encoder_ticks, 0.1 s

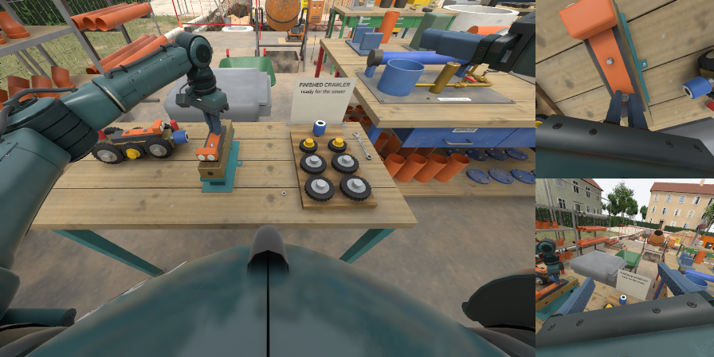R joints 19 72 22 139 -113 55 12, 432 -276 1251, 93 35 -7, 36 -86 36, 110. L joints 85 24 -76 64 80 -99 5, 586 166 964, 1 0 -100, 55 83 0, 12. Torso joints 371. Base. Head 0 50. Camera 107 0 1294, 64 0 -77, 0 -100 0
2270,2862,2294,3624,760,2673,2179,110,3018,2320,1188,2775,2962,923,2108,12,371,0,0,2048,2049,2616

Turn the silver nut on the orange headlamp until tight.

2269,2861,2295,3626,759,2674,2180,110,3027,2324,1169,2777,2976,926,1780,0,372,0,0,2048,2049,2616
